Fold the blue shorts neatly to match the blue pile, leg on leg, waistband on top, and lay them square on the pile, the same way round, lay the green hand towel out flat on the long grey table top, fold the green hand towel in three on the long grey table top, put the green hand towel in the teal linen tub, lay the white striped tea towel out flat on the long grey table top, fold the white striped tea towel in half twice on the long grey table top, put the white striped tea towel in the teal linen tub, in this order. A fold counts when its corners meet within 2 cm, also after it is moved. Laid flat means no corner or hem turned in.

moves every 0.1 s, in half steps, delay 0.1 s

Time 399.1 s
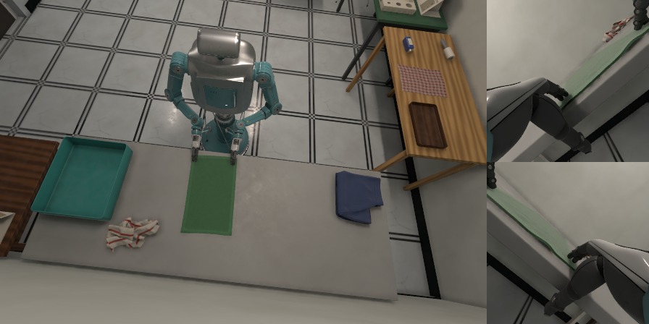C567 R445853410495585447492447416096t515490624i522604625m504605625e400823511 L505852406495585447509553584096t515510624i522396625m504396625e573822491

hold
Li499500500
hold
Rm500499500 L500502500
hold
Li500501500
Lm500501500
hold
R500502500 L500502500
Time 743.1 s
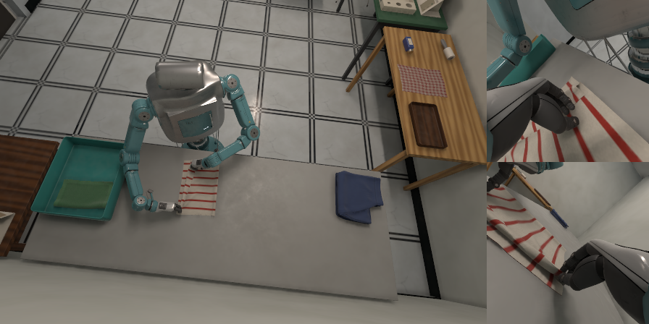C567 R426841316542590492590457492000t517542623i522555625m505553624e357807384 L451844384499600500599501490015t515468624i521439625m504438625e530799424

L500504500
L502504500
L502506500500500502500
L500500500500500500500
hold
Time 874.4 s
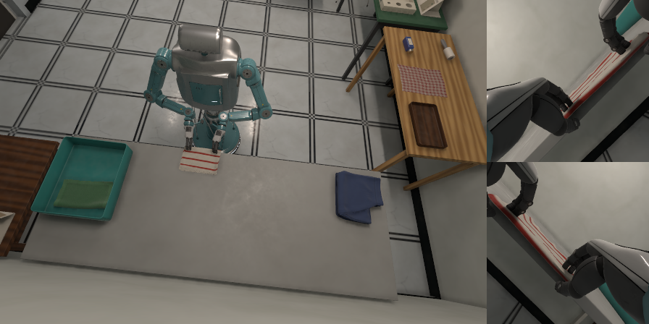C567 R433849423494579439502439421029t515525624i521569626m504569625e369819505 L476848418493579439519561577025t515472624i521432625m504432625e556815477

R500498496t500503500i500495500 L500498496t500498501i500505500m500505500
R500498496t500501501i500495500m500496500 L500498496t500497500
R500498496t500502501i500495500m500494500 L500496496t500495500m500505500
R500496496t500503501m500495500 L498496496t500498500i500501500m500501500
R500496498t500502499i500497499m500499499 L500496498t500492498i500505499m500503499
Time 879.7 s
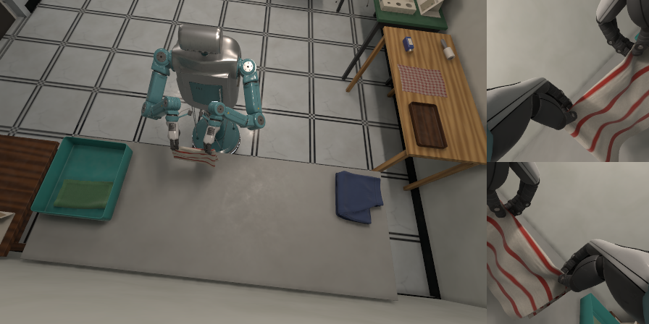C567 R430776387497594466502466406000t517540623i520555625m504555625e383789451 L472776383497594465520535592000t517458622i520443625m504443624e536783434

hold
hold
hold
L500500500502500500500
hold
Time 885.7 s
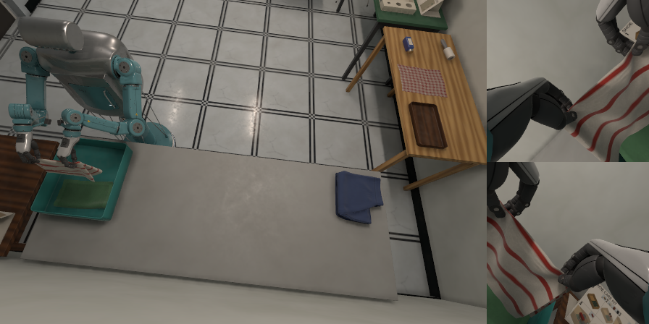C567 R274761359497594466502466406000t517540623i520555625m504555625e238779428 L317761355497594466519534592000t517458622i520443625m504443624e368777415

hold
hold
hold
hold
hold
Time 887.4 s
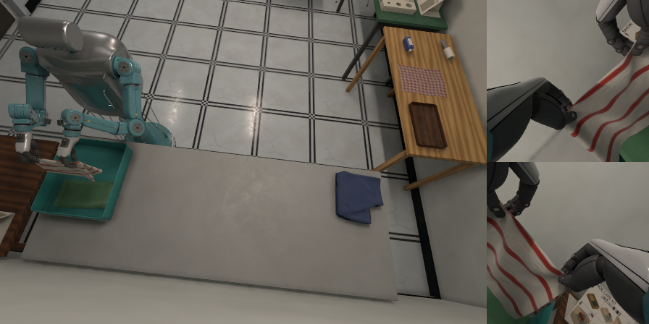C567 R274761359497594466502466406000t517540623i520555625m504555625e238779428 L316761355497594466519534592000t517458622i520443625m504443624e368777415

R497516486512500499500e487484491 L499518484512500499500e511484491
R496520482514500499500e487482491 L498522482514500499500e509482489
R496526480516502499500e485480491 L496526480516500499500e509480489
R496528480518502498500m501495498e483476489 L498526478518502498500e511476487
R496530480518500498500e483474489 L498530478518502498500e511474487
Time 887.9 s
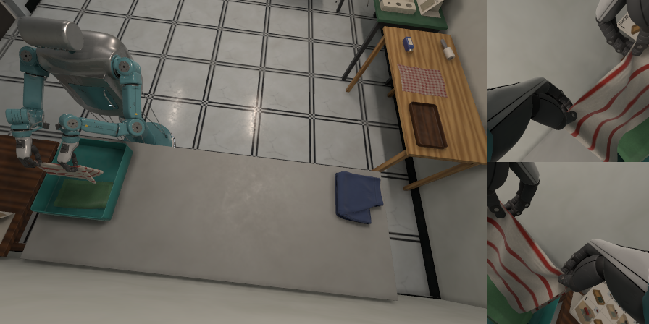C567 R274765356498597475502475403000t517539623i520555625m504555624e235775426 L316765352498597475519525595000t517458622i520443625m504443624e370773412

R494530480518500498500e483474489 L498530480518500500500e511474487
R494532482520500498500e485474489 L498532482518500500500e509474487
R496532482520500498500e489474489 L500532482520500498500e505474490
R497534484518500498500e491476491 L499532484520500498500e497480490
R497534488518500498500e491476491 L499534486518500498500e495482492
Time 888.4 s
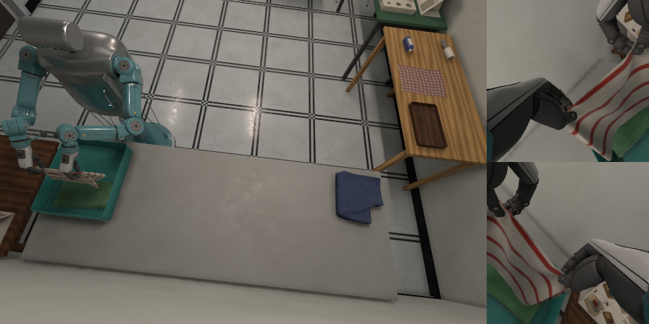C567 R272773352499600492501492400000t517539623i520554625m505555625e231768423 L315773348499600492520508598000t517458623i520443625m504444624e372766409

R497534490520500498500e493478493 L499536490518500498500e499482492
R497534492520502498500e497478492 L501534492518500498500
R499536494518502498500e503486494 L501536494520500498500
R500536496518500498500 L500536496520500498500
R498538496520500496500 L500536496520500498500
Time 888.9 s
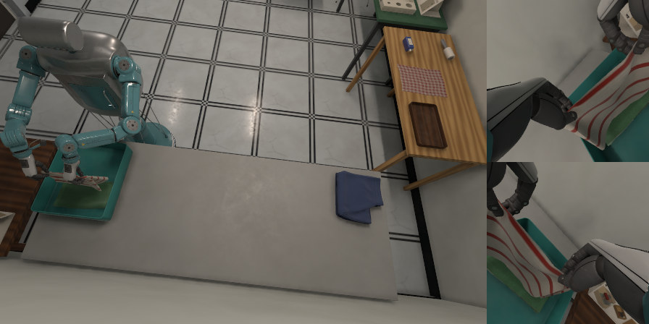C567 R272783349501599511500511401000t517539624i520554625m505555625e230763421 L315784345501599511520489597000t517458623i520443625m504444624e370762407

R500536496520500498500 L500536496520500498500
R500536498518500498500 L500536496518500498500
R500536498516500499500 L500536498516500499500
R500538500512500499500 L500536500510500499500
R500536502 L500536504506500499500
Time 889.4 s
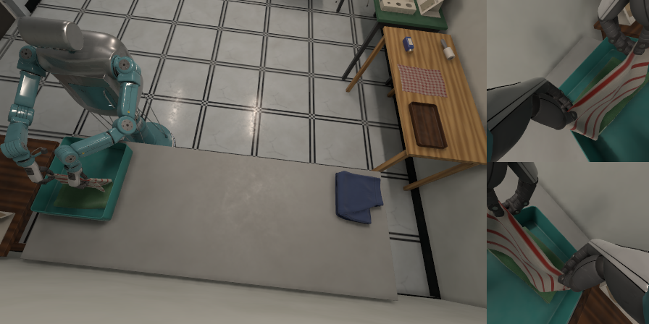C567 R272793349503596528501528404000t517539624i520554625m505555625e235761419 L315793345503596528520472594000t517458623i520443625m504444624e364761407

R501532512502500500500 L503534512
R502526520 L504528520
R502524528 L502522526
R501522530 L503520530
R501520530 L503520532
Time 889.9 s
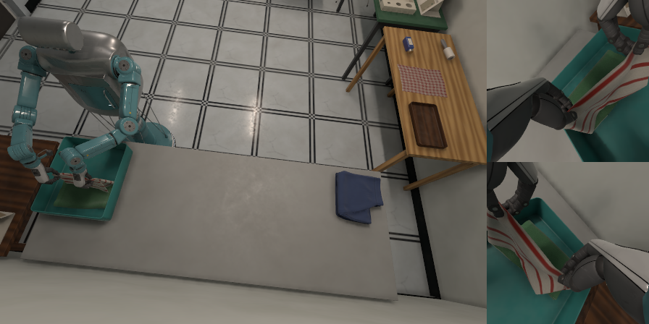C567 R273801353503595531501531405000t517539624i520554625m505555625e234767422 L315801349503595531520469593000t517458623i520443625m504444624e366766409

R503520530 L503520532
R503518532 L505518532
R503516534 L505516532
R503514534 L503514532
R503514534 L503512532
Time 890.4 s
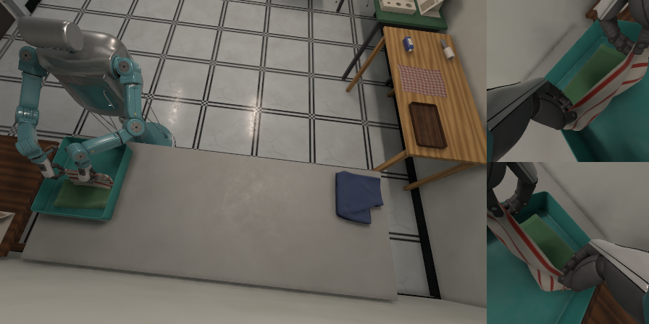C567 R273806361503595530501530405000t517539624i520554625m505555625e230774426 L316806357503595531520469593000t517458623i520443625m504444624e371773413

R503512534 L503512534
R503512534 L503512536
R501512534 L505514534
R503514534 L505514534
R503514532 L503512534e519514512
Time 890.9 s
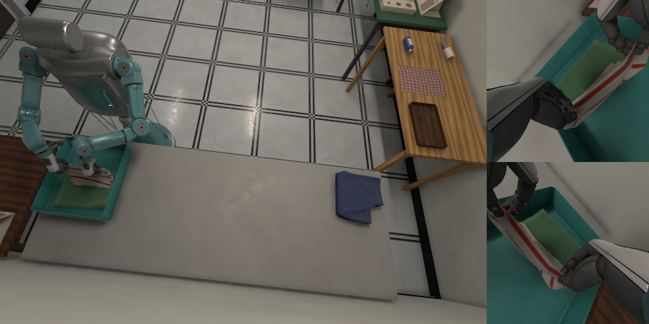C567 R274809369503595530501530405000t517539624i520554625m505555625e227780431 L317809365503595531520469593000t517458623i520443625m504444624e375779417

R503514532 L503512534
R503514534 L503514534
R503512534e485510517 L503514532
R501512532 L503512530
R502510528 L502510528
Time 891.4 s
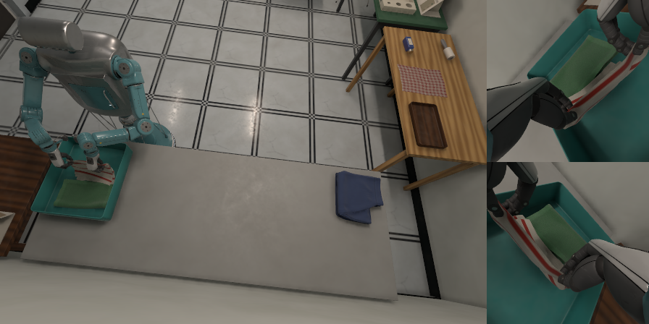C567 R275813378503595530501530405000t517539624i520554625m505555625e224784436 L318813374503595531520469593000t517458623i520443625m504444624e380783421

R502510522 L504508524
R501506516 L503506516
L501504508
hold
hold
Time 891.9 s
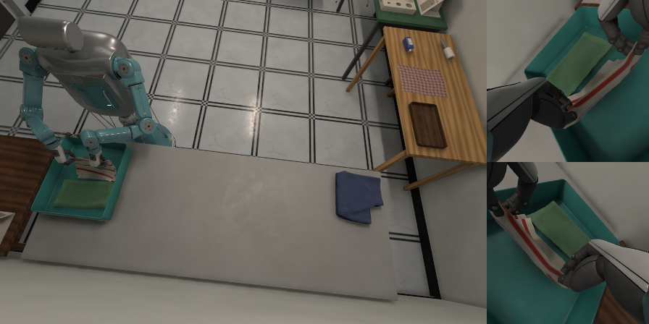C567 R276815385503595531501531405000t517539624i520554625m505555625e222786439 L319815380503595531520469593000t517458623i520443625m504444624e382786423

R500500500
hold
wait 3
R500502504 L500502504
R501506510 L501508510
R501512516 L503512516
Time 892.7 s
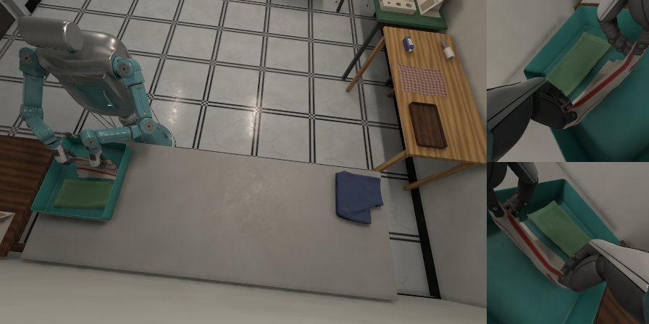C567 R276815385503595531501531405000t517539624i520554625m505555625e222786439 L318815381503595531520469593000t517458623i520443625m504444624e382786423

R502516520 L504514520
R502518524500498500500 L504518522
R502520524 L504520524
R502520524 L504520522
R502522524 L502522524
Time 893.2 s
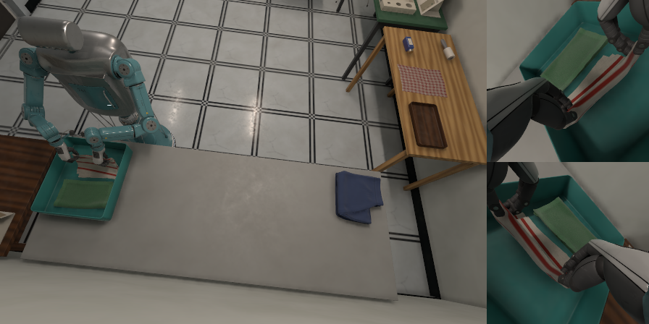C567 R276820391503595531502531405000t517539624i520554625m505555625e221789443 L319820386503595531520469593000t517458623i520443625m504444624e384789427

R502522524 L502522524
R500522524 L502522524498500500500
R500522524 L502522522
R502524522 L504524522
R502524522498500500500 L504524522
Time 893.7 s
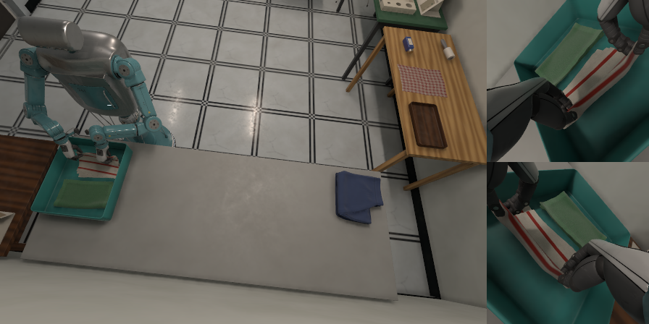C567 R277826397503595530501530405000t517539624i520554625m505555624e219793448 L320826392503595530520470593000t517458623i520443625m504444624e386792432

R502524522 L502526522498500500500
R500526520498500500500 L502524520
R502526518 L502526520
R502528518498500500500 L504528518498500500500
R502528518 L501528516
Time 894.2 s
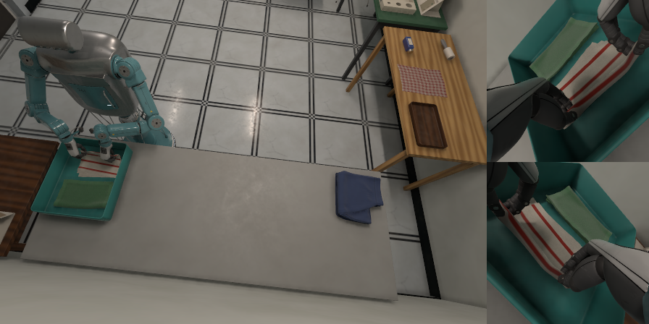C567 R277832402503596529502529404000t517539624i520554625m505555624e218796453 L320833398503596529520471594000t517458623i520443625m504444624e389795437

R499526516 L501524514
R499522512 L501522512
R501518508498500500500 L501520510498500500500
R501514506 L503516508
R500508504
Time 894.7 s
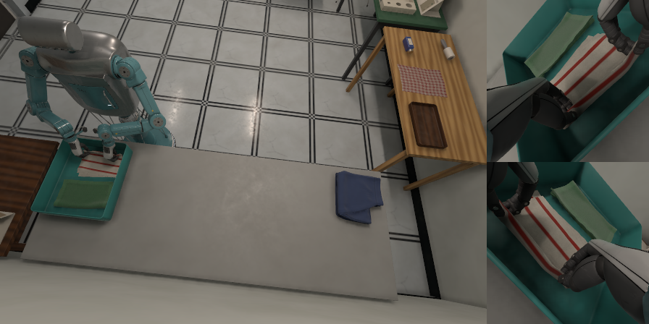C567 R278839405503596528501528404000t517539624i520554625m505555624e217798458 L321839401503596528520472594000t517458623i520443625m504444624e390797441

L500502500
hold
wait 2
R500502502498500500500 L502500502498500500500
R500502504496500500500t500510496i500493497m500498499 L502500504496498500500t499494497i500507497m501502499
R501502506496500500500t499498499i501504499m500506500 L501502506496498500500t498505501i501498500m500495501
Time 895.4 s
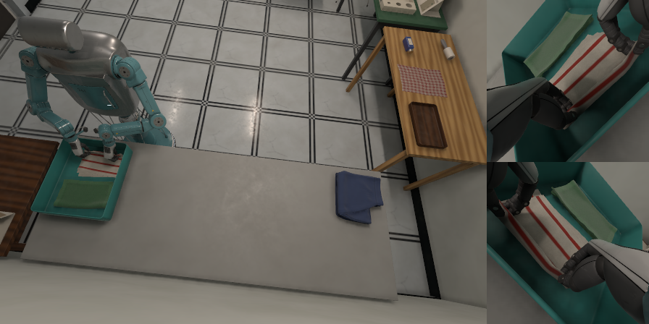C567 R278839406503596527501527404000t517539624i520554625m505555624e217798458 L321839401503596527520473594000t517458623i520443625m504444624e391798442

R499502508496500500500t498496501i501504500m500504501 L501502508496500500500t498508502i501496501
R501502508496500500500t498489502i501510501m500509501 L501502508496500500500t498515502i500490501m500490501
R501500508496500500500t499488502i500510501m500508501 L501500508496500502500
R501496506t500492500i500507500 L501496506t499507500i500495500m500495500
R501492506 L500492504498500500500m500499500
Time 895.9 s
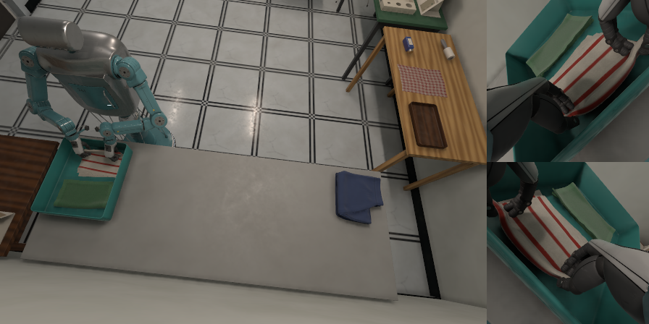C567 R278840407502597524501524403015t515532625i521562626m505562625e216799461 L321840403502597523520477595018t515469624i521437625m504436625e392798444

R500486502 L500486502
R500478500498500500500 L500478502
R500472498 L500472498498500500500
R500468496496500500500e497492484 L500468496496500500500e501492484
R501466492494500501500 L499464492494500501500
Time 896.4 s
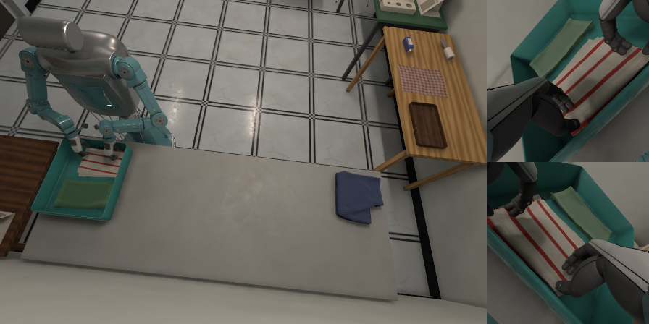C567 R278835408502598522501522402025t515527624i521566625m505566626e216798460 L321835404502598522520478596025t515473624i521434625m504434625e393798443

R499464488492500501500 L499464486492500501500
R499466484490500501500 L499468484492500501500
R499474484490500503500 L499476484492500501500
R499486490 L499486490494500501500
R500496496
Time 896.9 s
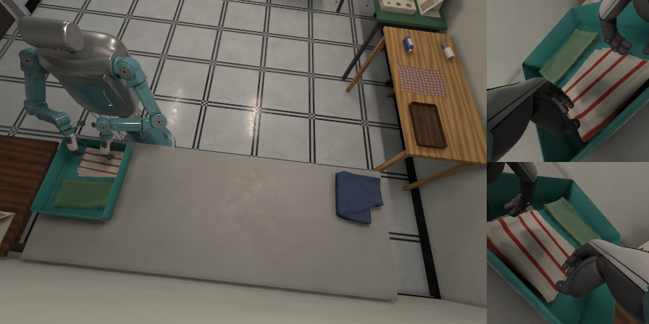C567 R277827405501599515501515401025t515527624i521566625m505566626e215796456 L321827400501599515520485597025t515473624i521434625m504434625e392796439

hold
hold
hold
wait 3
R497502494498498498500 L493502493498502504500
R495504486496498496500 L484504483497502508500
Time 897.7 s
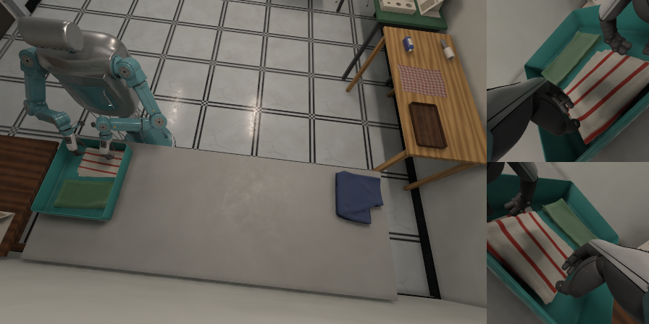C567 R277826404501599514501514401025t515527624i521566625m505566626e215796456 L321826400501599514520486597025t515473624i521434625m504434625e392796439

R490506481491496495500 L474506476493504515500
R488508477490494495500 L467508471492506519500
R484510473489492493500 L463510465490506521500
R483510469487492493500 L458510462488506523500
R483510467487492493500 L458510460488508525500
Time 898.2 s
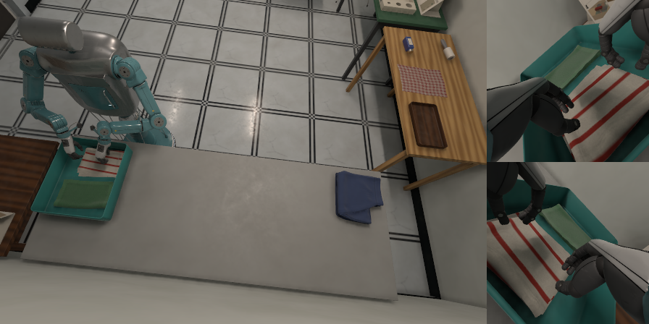C567 R274828398505600506507506400025t515527624i521566625m505566626e211795458 L312828392486599508526496597025t515473624i521434625m504434625e391797440

R483510469487492493500 L458512460488508525500
R483512469485492493500 L458512460486506525500
R483512467485492493500 L456512460486506525500
R483512469485492493500 L456510458486506523500
R483510469487492493500 L458510460486506523500
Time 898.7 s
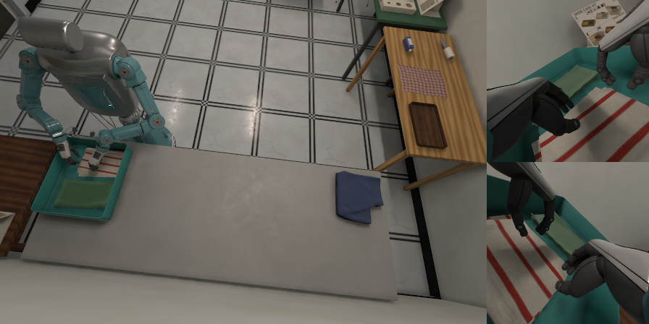C567 R271831390510599496513494401025t515527624i521566625m505566626e205793462 L301831382467594499531511594025t515473624i521434625m504434625e388799441

R483510471488492495500 L461510463486506521500
R486508473488494495500 L465510467488506519500
R488508479490496497500 L471508472489504515500
R493506485494496497500 L478506480493502513500
R497502492 L489502489
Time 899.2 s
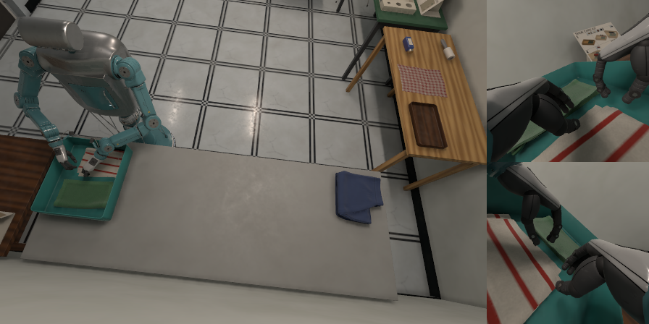C567 R267834382516598485519482403025t515527624i521566625m505566626e202792464 L290833372449586491532528590025t515473624i521434625m504434625e382800440

L498500496498500502500
R500500500 L500500500
hold
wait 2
Lt505498500i500495501m500499500
Lt528485497i501481501m500488503
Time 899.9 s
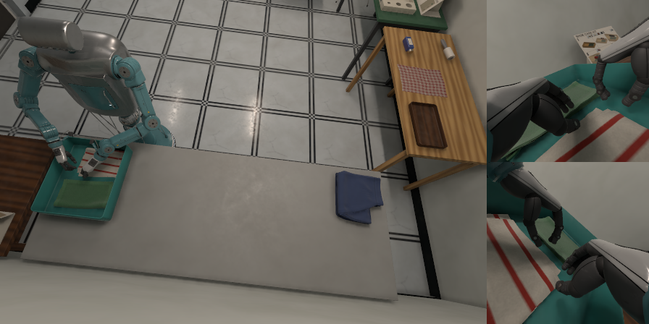C567 R266834381517597485520482404025t515527624i521566625m505566626e202792464 L289833371448585490532530590025t515473624i521434625m504434625e381800440

Lt547466485i503452493m500455502
Lt545450469i505434475m500437493
Lt520443458i504448474m500432475
Lt495452462i502475482
Lt491474478i501492493
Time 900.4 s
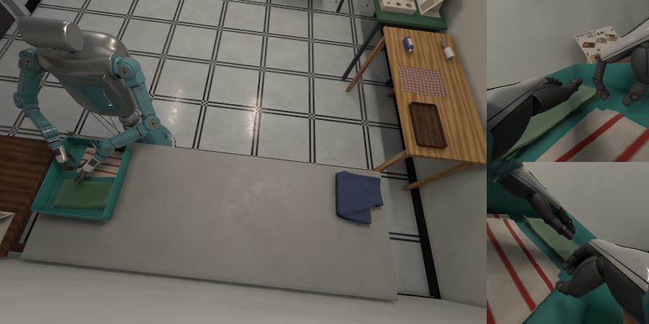C567 R266834381516597485520482404025t515527624i521566625m505566626e202792464 L289833371448585490532530590041t570424596i526367608m504369620e381800440

Lt493492495i499501502m500496496
Lt498508507i493522517m500520513
Lt493521513i490555527m500567519
Lt481534512i493577520m501598487
Lt467541501i498569505m502578458
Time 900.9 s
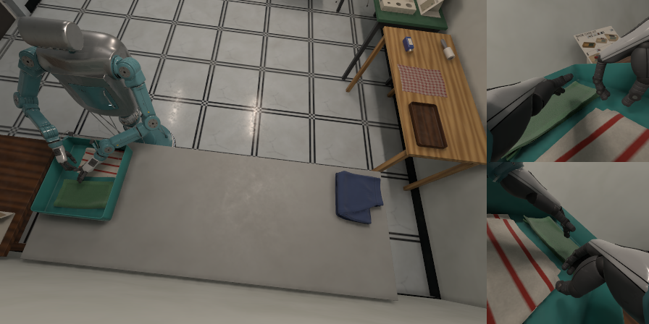C567 R266834381516597485520482404025t515527624i521566625m505566626e202792464 L289833371448585490532530590001t559413586i518397625m504396625e381800440

Lt466542496i501540497m501538452
Lt469543495i501517496m501509475
Lt472541492i500510497
Lt474541492i499507498m500501498
Rt504502500i500504501m500501500 Lt475541491
Rt528515497i501523501m499512503 Lt476541490i498506498m500500499
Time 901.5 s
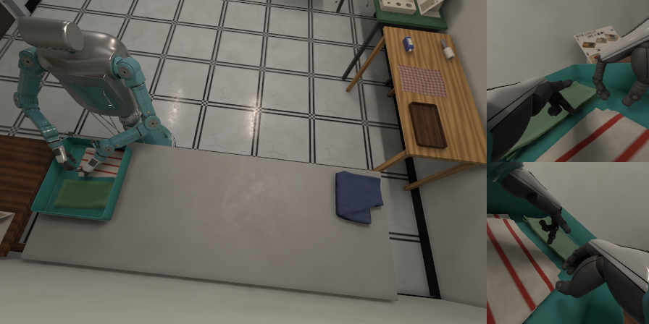C567 R266834381516597485520482404025t515527624i521566625m505566626e202792464 L289833371448585490532530590000t551413590i516444626m506456576e381800440

Rt546534485i503552491m499545502 Lt476541491
Rt545550469i504559480m500563492 Lt477541491i497506498
Rt520557457i504550472m501568474 Lt476543489
Rt495548462 Lt478542489
Rt491526478i501512489 Lt477544489i496506498
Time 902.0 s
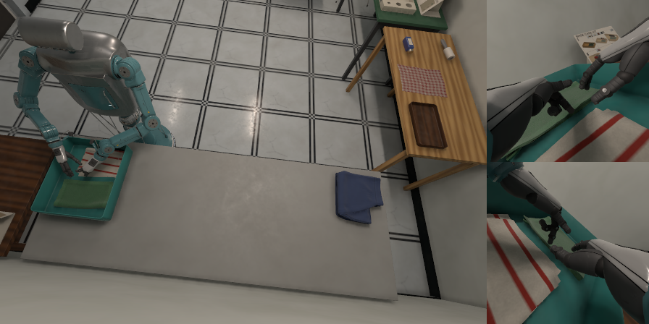C567 R266834381516597485520482404041t567566604i525623614m504620625e202792464 L289833371448585490532530590000t551413590i516443627m506456575e381800440

Rt494507494i499500501m500504496 Lt480542490
Rt499492507i494479518m499480514 Lt478544488i496506498
Rt494478514i490448529m499432519 Lt480542490
Rt482466512i493420522m501402487 Lt480543489
Rt469458501i497432508m502420458 Lt478544489
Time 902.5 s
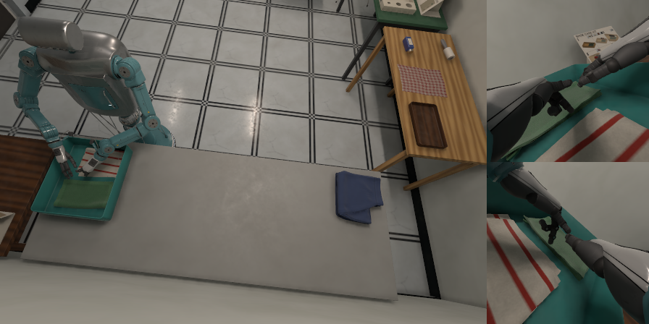C567 R266834381517597485520482404022t560597580i522629611m504638615e202792464 L289833371448585490532530590000t551413590i515441627m506456575e381800440

Rt471464493i500461499m503462457 Lt480542490
Rt480476495 Lt480542490
Rt490489496i500495499m500498493 Lt480542490
Rt496496498i500497499m500500494 Lt478544488
Rt497498498i500495498 Lt478544489
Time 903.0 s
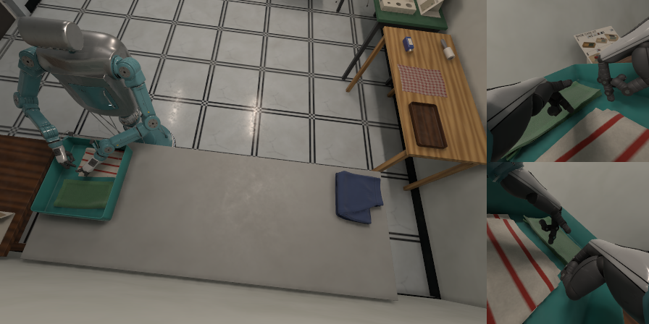C567 R266834381517597485520482404000t525547583i517554626m506543579e202792464 L289833371448585490532530590000t551413590i515441627m506456575e381800440

Lt480542490
Lt480542490
Lt478544488
Lt480542490
Ri500502501 Lt480542490
Lt478544489
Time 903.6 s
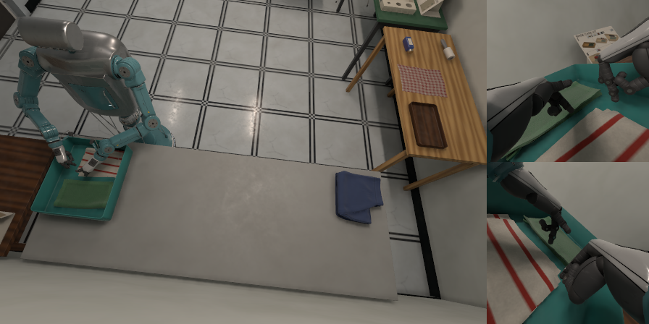C567 R266834381516597485520482404000t521544580i518546624m506544574e202792464 L289833371448585490532530590000t551413590i515441627m506456575e381800440

Lt480542490
Lt480543489
Lt478544489
Lt478544489
Lt478544489
Lt480542490
Lt480543489
Lt478544489
R500500498498500500500 L498500498504496502500t480542490
R498500496 L497502494506492503500t480542490
R498502496 L495502494510490505500t478544489e488502499
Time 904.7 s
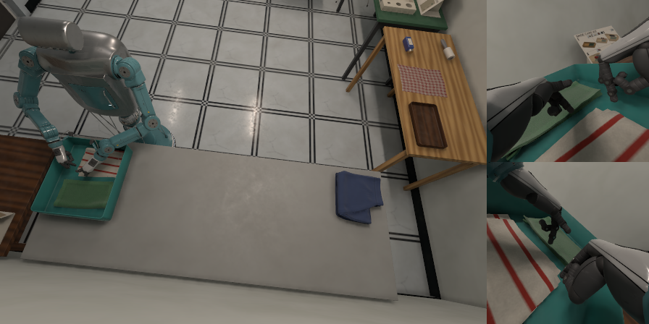C567 R266834381516597484520481404000t521544580i518548625m506544574e202792464 L289833371448585491531529591000t551413590i515441627m506456575e381800440

R498502496 L495504494512488505500t480543489
R497504494 L493504495514484505500t480543489
R495506494 L493506495514484505500t478544489
R496508496498500498500 L493508495514484505500t478544488
R498510496 L491510495514484505500t480543489
